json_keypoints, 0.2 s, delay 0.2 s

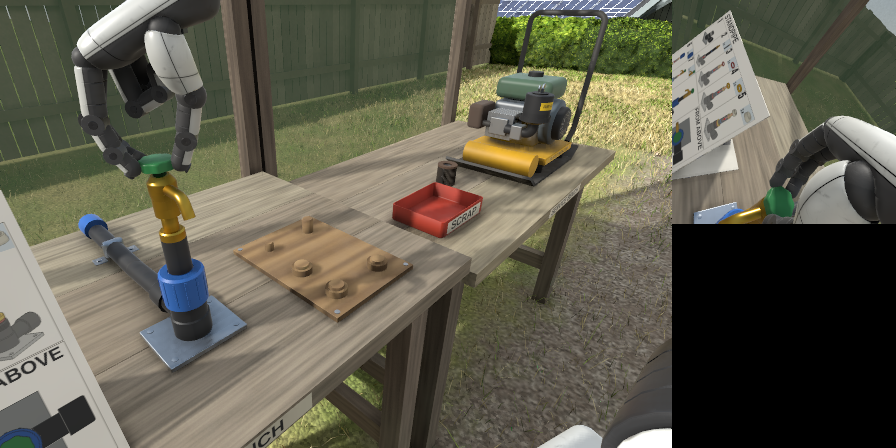R 537 255 272, 0 -1 -100, 38 92 -1, 30, tips 22 41 176, 34 92 178, 8 93 177, -14 61 80, -31 59 72. Base. Camera 41 266 427, 79 -39 -48, -44 -90 0
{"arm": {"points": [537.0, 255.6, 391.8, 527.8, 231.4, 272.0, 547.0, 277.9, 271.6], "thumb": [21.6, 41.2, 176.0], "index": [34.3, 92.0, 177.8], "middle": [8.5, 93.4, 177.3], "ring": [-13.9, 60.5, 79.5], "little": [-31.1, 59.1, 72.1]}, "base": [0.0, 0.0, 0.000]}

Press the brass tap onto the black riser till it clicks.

{"arm": {"points": [536.7, 255.5, 379.7, 530.3, 238.0, 259.9, 543.9, 270.9, 259.6], "thumb": [26.5, 84.2, 158.5], "index": [30.5, 68.5, 169.8], "middle": [7.8, 72.5, 168.4], "ring": [-14.1, 60.8, 79.1], "little": [-30.5, 59.1, 72.1]}, "base": [-0.1, 0.0, 0.000]}
